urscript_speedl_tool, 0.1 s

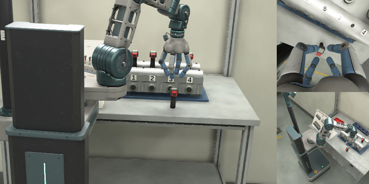R 175 507 1694, 0 100 0, 94 0 -35, 41, tips 0 -29 158, 32 0 157, 0 30 157, -31 0 157. Base. Camera 660, 1 33 94, 100 -4 0

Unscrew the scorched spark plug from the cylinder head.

speedl(in_tool([0.152, -0.097, -0.089, 0.00, 0.00, 1.52]), a=5)
rq_move(210)
set_thumb([0.000, -0.030, 0.000])
set_index([-0.017, 0.000, 0.000])
set_middle([0.000, 0.040, 0.000])
set_ring([-0.040, 0.000, 0.000])
set_base([0.000, 0.000, 0.00])
